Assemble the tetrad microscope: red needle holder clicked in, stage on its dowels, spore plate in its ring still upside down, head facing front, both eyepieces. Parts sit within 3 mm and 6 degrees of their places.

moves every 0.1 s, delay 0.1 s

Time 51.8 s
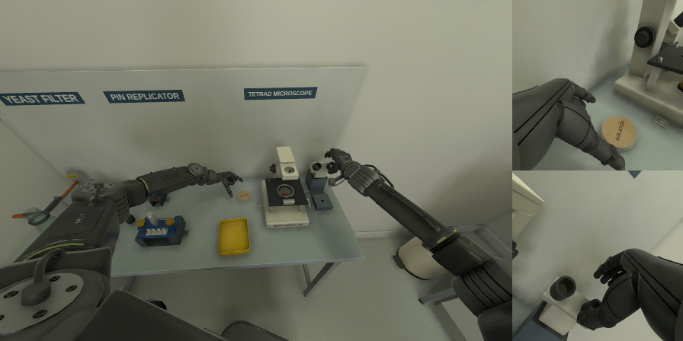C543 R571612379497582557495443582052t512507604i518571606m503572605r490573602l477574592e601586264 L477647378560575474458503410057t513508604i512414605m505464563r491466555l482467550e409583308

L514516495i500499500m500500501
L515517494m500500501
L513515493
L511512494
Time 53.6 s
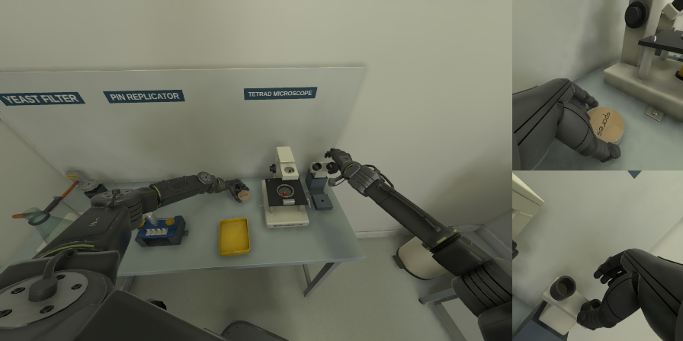C543 R571612379497582557495443582052t512507604i518571606m503572605r490573602l477574592e601586264 L484656375560575474458503410043t513497605i513419606m505464563r492466556l483467550e415589309

Lt500497500
Lt500497500
Lt500497500
hold
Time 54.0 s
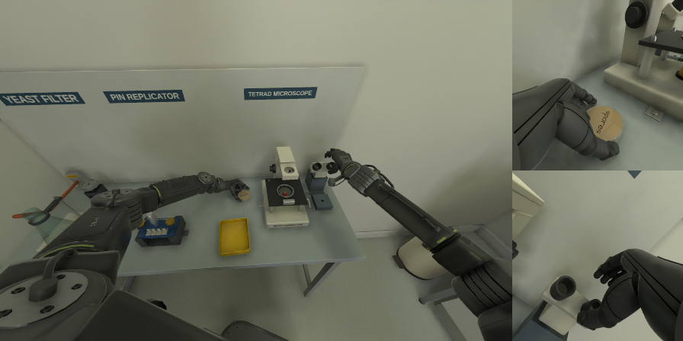C543 R571612379497582557495443582052t512507604i518571606m503572605r490573602l477574592e601586264 L484656375560575474458503410041t513494605i513416605m505464563r492466556l483467550e415589309

Lt500498500
Lt500498500
hold
hold
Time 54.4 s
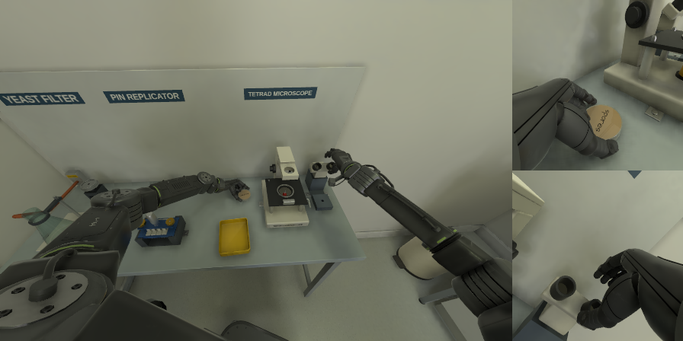C543 R571612379497582557495443582052t512507604i518571606m503572605r490573602l477574592e601586264 L484656375560575474458503410039t513492605i513416605m505464563r492466556l483467550e415589309

Lt500499500
Lt500499500
Lt500503500i500499500
Lt500498500i500504501m500500499r500500499l500500499
Lt500501500i500501500m500499500r500501500l499500500
Lt500498500i500503500m501500500
Li500502499m500500501
Li500503500l501500500
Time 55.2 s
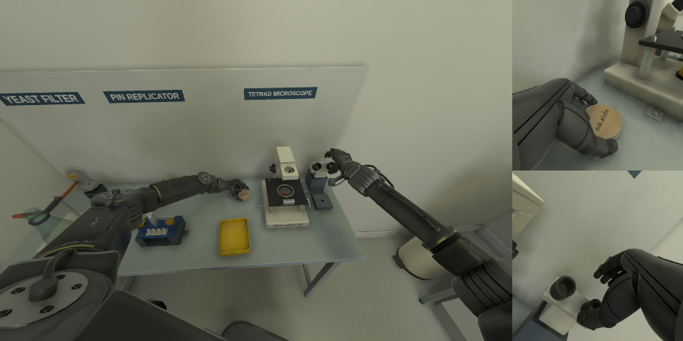C543 R571612379497582557495443582052t512507604i518571606m503572605r490573602l477574592e601586264 L484656375560575474458503409038t513491605i513419606m505463562r492467556l482467550e415589309

Lt500499500i500504500r500499500
Lt500499500i500505500
Lt500502500i500501500
Lt500496500i500503501m500500499r500500499l500500499
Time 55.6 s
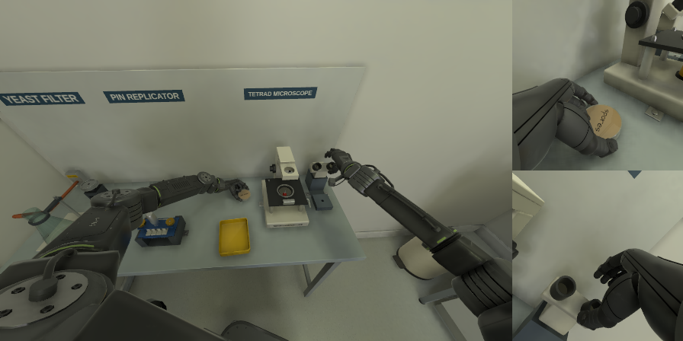C543 R571612379497582557495443582052t512507604i518571606m503572605r490573602l477574592e601586264 L484656375560575474458503409035t513491605i513422605m505463563r492466556l482467550e415589309

Lt500490499i500507501m500500497r500500497l500500498
Li500510501
Li500510500m500500497l501500498
Li501511500m500500497r500500498l501500498
Lt501491499i501510500r500500498
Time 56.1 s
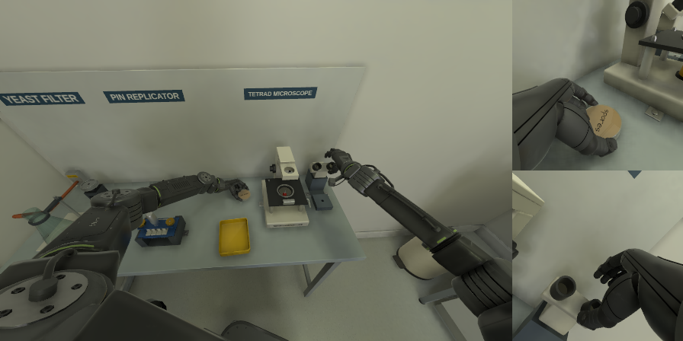C543 R571612379497582557495443582052t512507604i518571606m503572605r490573602l477574592e601586264 L484656375560575474458503410034t513490605i512424606m505463560r492466553l482467548e415589309

Lm500500497r500500498l500500498
Li500508500r500500498l500500498
L500498499
L500493499m500500498r500500498l500500498
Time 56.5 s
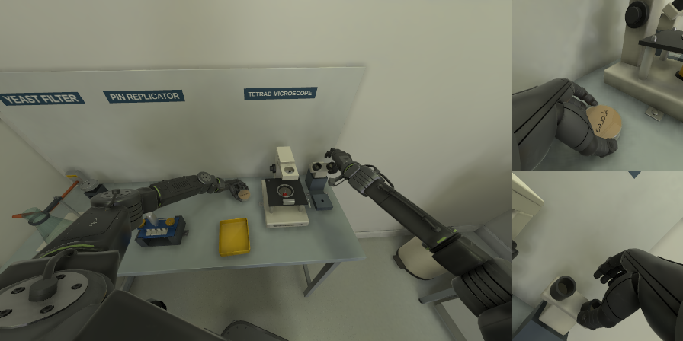C543 R571612379497582557495443582052t512507604i518571606m503572605r490573602l477574592e601586264 L484656375560575474458503409034t513490604i513424606m505463556r492466551l482467545e415589309

L501486498
L502473496501501501500
L504462493501501502500t500491499m500499498r500499499l500499499e485469507
L510451487501502503500
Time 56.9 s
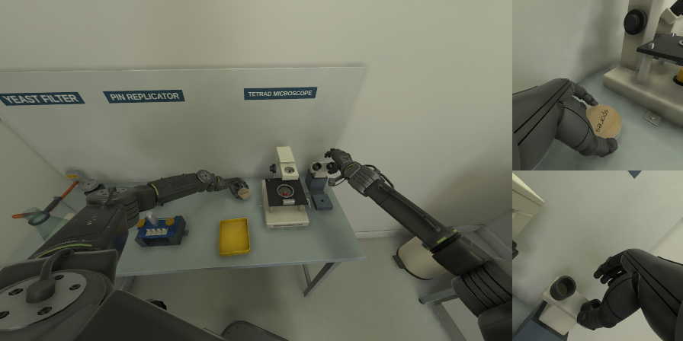C543 R571612379497582557495443582052t512507604i518571606m503572605r490573602l477574592e601586264 L485652375560576474457503410034t513490604i512424605m505463554r492467549l482467544e413587309

L517447480500502504500
L526448474500501504500
L532454473500499503500i501509501r499499499l500499500
L534465477
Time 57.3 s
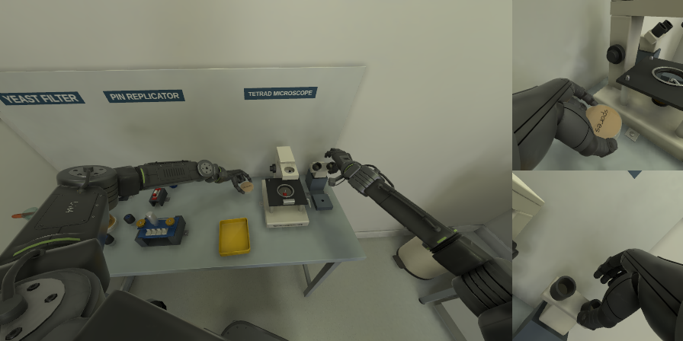C543 R572612379497582557495443582052t512507604i518571606m503572605r490573602l477574592e601586264 L490635369556578474456502410034t513490604i512424605m505462553r492466548l482466543e407570312

L533475482500499500500
Re499500501 L534482484499499499500e540444522
L534486486499498499500e554438523
L534490492500496499500e556450519
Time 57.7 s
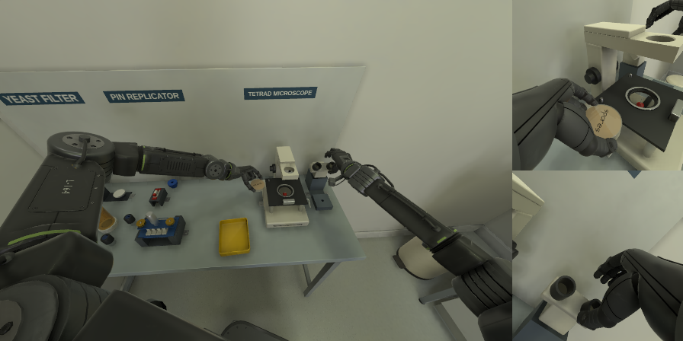C543 R572612379497582557495443582052t512507604i518571606m503572605r490573602l477574592e601586264 L501625363557579475457502410034t513490604i513424606m505462553r491465547l482465543e413553317

L535496496500494500500e550474514
L537502499500492499500e545493512
L537507500500490499500e541500510
L535508500500488497500e540506509
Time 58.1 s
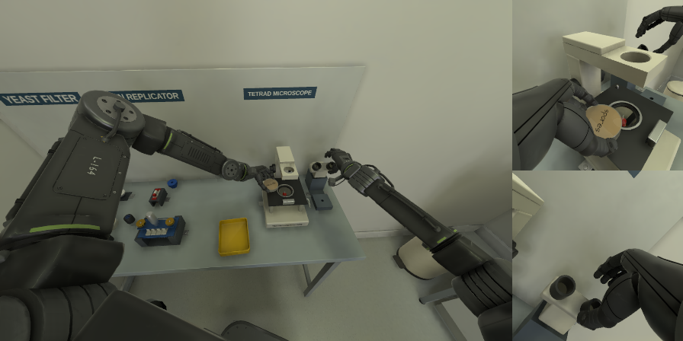C543 R571612379497582557495443582052t512507604i518571606m503572605r490573602l477574592e601586264 L514623361559578478463502407034t513490604i513424606m505462553r491465547l482465543e431539323

L532508499500486497500e539506507
L524506498500488497500
L516505498500491497500
hold
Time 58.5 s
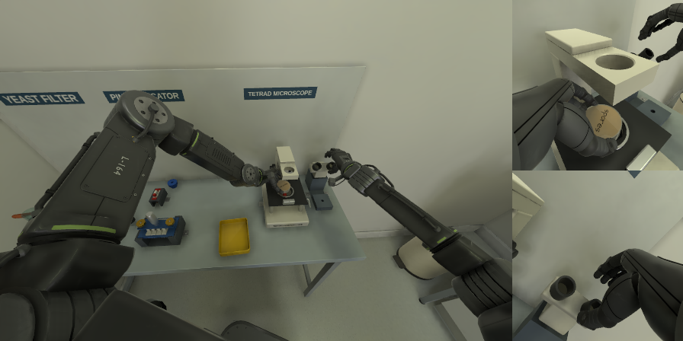C543 R571612379497582557495443582052t512507604i518571606m503572605r490573602l477574592e601586264 L525626361564576487477503403034t513490604i513424606m505462553r491465547l482465543e444540325

hold
hold
hold
hold
